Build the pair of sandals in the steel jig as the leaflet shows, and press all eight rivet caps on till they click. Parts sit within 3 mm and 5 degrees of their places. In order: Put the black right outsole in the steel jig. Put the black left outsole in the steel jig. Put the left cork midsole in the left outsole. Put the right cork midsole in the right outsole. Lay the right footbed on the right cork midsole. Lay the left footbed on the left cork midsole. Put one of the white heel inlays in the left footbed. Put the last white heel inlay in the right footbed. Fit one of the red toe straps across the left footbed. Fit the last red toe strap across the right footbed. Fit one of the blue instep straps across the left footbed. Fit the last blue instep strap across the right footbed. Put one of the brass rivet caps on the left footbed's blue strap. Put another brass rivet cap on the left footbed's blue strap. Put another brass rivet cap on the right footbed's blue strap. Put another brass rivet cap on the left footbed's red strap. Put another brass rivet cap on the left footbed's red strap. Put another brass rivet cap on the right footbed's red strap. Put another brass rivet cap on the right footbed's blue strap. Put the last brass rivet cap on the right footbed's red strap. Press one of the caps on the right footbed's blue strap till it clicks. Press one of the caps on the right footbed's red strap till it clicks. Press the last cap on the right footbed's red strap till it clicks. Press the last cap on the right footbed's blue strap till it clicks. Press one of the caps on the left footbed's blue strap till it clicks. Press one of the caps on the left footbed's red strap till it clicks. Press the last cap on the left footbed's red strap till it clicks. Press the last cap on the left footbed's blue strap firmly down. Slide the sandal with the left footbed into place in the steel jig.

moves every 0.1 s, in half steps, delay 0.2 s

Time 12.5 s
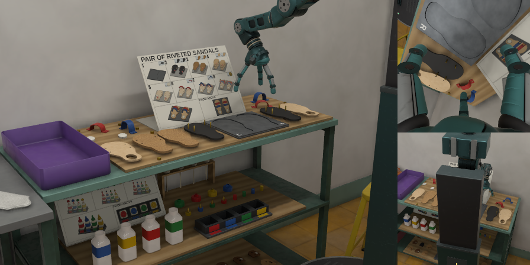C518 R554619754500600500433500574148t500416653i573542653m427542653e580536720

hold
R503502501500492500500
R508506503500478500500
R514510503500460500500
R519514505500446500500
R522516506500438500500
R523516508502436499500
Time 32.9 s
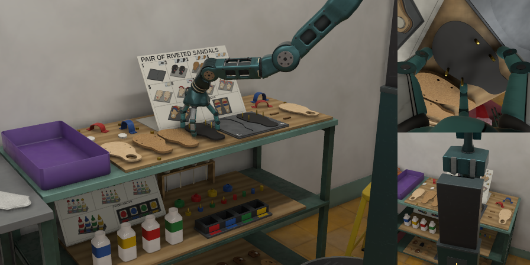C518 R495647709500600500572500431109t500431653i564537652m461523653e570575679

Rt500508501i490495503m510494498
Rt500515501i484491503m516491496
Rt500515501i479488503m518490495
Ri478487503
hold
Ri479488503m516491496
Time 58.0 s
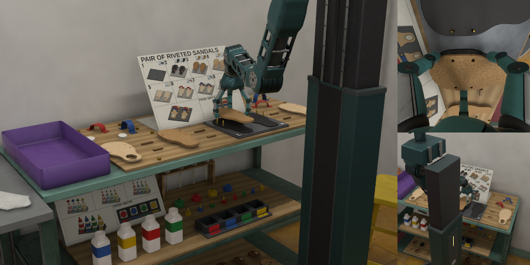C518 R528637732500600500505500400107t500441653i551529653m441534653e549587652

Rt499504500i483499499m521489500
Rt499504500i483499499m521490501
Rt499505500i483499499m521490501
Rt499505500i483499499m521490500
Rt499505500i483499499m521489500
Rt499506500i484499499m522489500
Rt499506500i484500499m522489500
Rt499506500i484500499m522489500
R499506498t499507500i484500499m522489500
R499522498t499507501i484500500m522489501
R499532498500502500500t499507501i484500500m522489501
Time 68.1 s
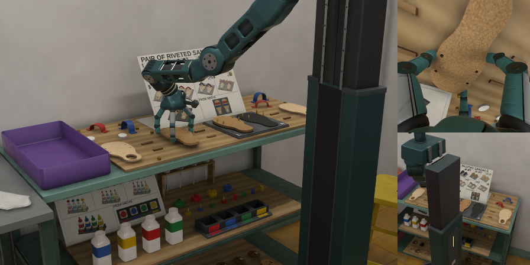C518 R475642694500600500412500453110t500434653i547527652m439535654e512572649

R574454548t500516500i493486499m504487501
R586476557500498500500t500515501i493486499m504487501
R592492562500496500500t500514501i493486499m504487502
R592498560i493486499m504487502
R592500560t500515500i493486499m504487501
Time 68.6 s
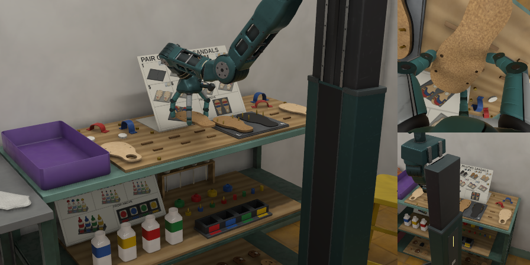C518 R496633708499600499413499451110t500434653i547527652m439535654e525579651

R592500560501498497500i493486499m504487501
R592498562502496499500i493486499m504487501
R592500560t500514501i493486499m504487502
R592500560502498499500i493486499m504487502
R590500560i493486499m504487502
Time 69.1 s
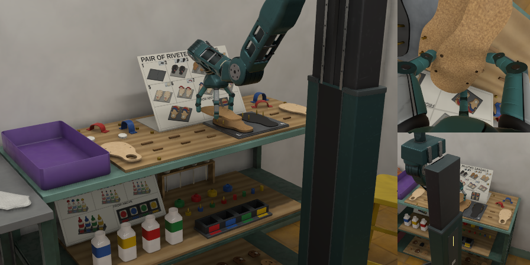C518 R520633723499600500414499449110t500434653i547527652m439535654e536581657

R590500562500498500500t500516500i493486499m504487501
R590500560500496500500i493486499m504487501
R586506557t500515500i493486499m504487501
R579512550t500513501i493486499m504487501
R556518535502498499500t500514501i493486499m504487501
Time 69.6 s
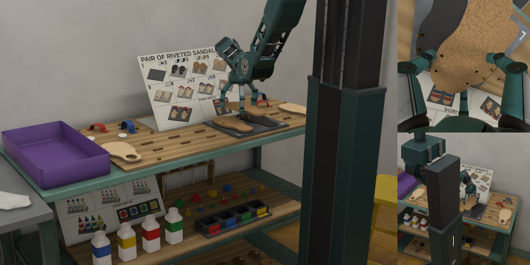C518 R541633738499600499415499447110t500434653i547527652m439535654e546578666

R533520521i493486499m504488501
R515514509t500516500i493486499m503488501
Ri493486499m503488501
Rt500515500i493486499m504487501
Rt500513501i493486499m504487502
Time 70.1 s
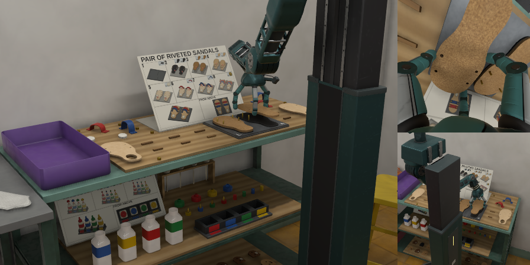C518 R549637743500600500416499446110t500434653i547527652m439536653e549575669

Rt500514501i493486499m504487502
Ri493486499m504487502
Rt500516500i493486499m503487501
Ri493486499m503487501
Rt500515500i493486499m504487501
Rt500513500i493486499m504487501
Rt500514500i493486499m504487501
R500504500t500515501i493486499m503488502
R499516498i493486499m503488502
R499528498i493486499m503487502
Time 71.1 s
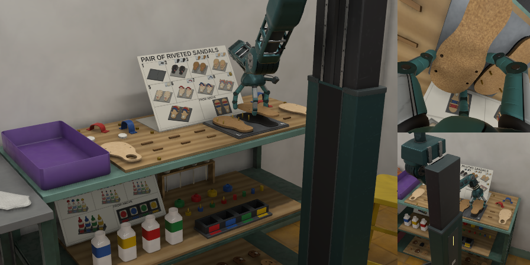C518 R549637743500600500416500446110t500434653i547527652m439535654e549576669

R499532498i493486499m504487501
R498528501t501516500i493486499m504487501
R500520500t501515500i493486499m504487501
R500512500t501514500i493486499m503488501
Ri493486499m503488501
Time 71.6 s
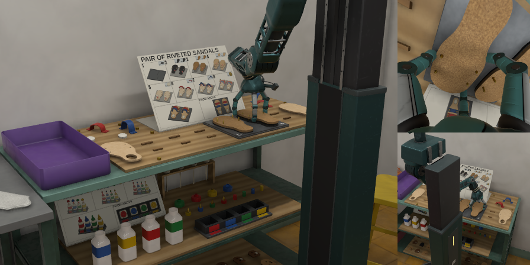C518 R549644743500600500416500446110t500434653i547527652m439535654e549575670

Rt501515500i493486499m503488501
Ri493486499m503488501
Ri493486499m503488502
Ri493486499m503488502
Ri493486499m504487501
Ri493486499m504487501
Rt501514501i493486499m503488501
Rt501514501i493486499m503488501
Rt501515501i493486499m503488501
Rt501516500i493486499m503488501
Rt500494499i506504500m497501500
Rt500492499i509505500
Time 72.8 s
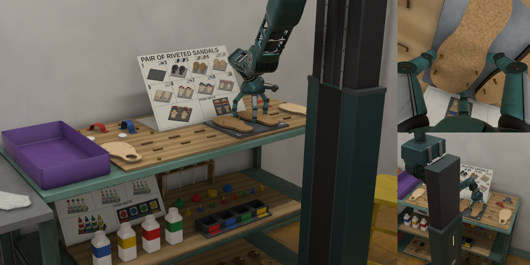C518 R549645743500600500416500446110t500434653i547527652m439536654e549575670

Rt500491498
Rt500494499m497501500
Rt500498501i499499500
Rt500500501m498501499
Ri497498500
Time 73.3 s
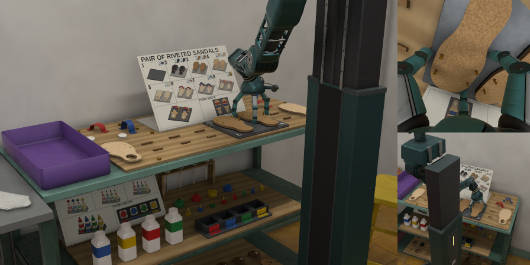C518 R549645743500600500416500446126t500424652i554531653m434538654e549575670

Rt500502500
Rt500502500
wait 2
R495478498500502500500
R484458492500504500500
R456450477500508500500
R431456459498514501500
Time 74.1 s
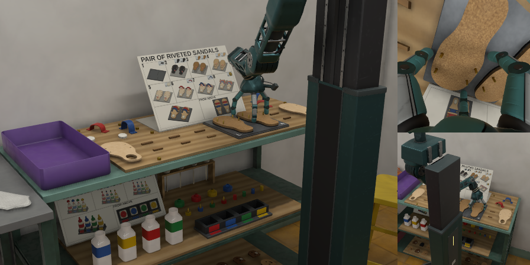C518 R548640742500600500415500448123t500427652i552530653m434538653e548576669

R415466451498518501500
R412476450498518501500
R424484458498516501500
R444488469498512501500
R470494484
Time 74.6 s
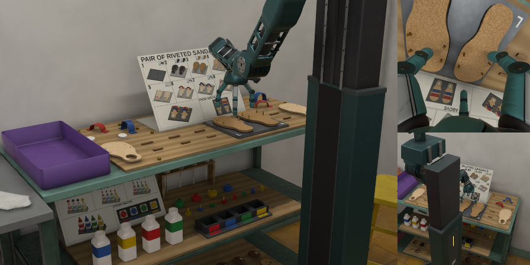C518 R528632731499600500408499460123t500427652i552530653m434538653e539577664

R490498496498502501500
R500500500
hold
B500500501
B500500511
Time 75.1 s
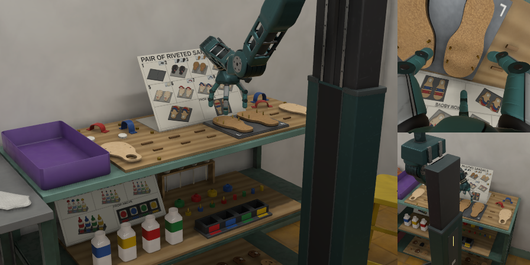C518 R524631729499600499407499463123t500427652i552530653m433538653e537577664

B500500529
R499500498 B500500547
R497500497 B500500554
B500500550
B500500535
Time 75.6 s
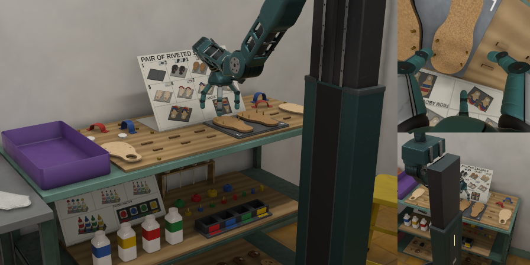C518 R512632722499600499412499452123t500427652i552530653m434538653e533577659

B501500516
R503500503 B506500502
B516500498
B528500499
B539500499
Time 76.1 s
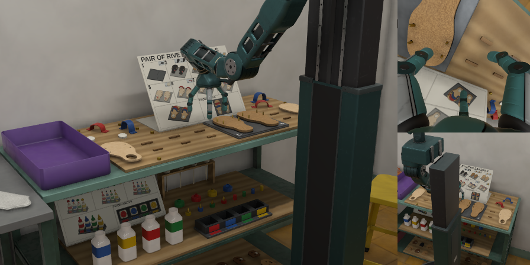C518 R505632716499600499415498447123t500427652i552530653m434538653e529577654

B548500500
B556500500
B562500500
B567500500
B569500500
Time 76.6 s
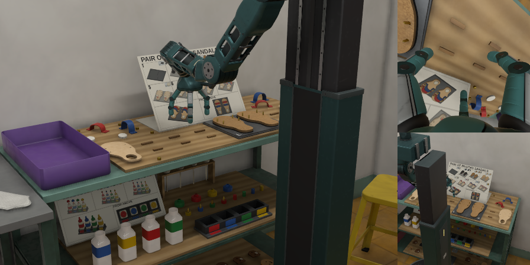C518 R483632702499600499415499447123t500427652i552530653m434538653e507577640

B570500500
B569500500
B566500500
B560500500
B553500500
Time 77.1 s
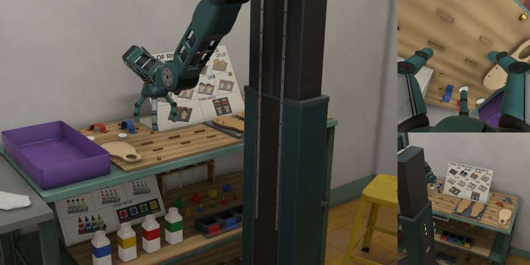C518 R450632679499600499415499447123t500427652i552530653m433538653e478577619

B545500500
B536500500
B525500500
B514500500
hold
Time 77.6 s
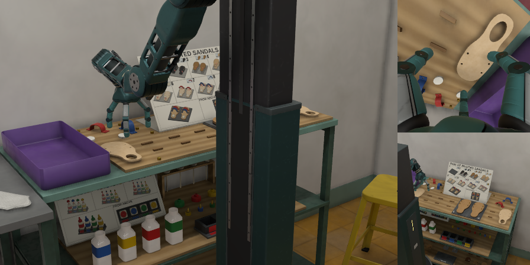C518 R435632669499600499415499447123t500427652i552530653m433538653e460577607

hold
hold
hold
hold
hold
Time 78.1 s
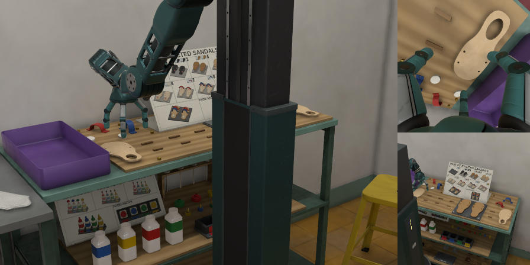C518 R434632669499600499415499447123t500427652i552530653m433538653e459577607

hold
hold
R492508492500502500500
R484516483500506500500
R476524473502508499500
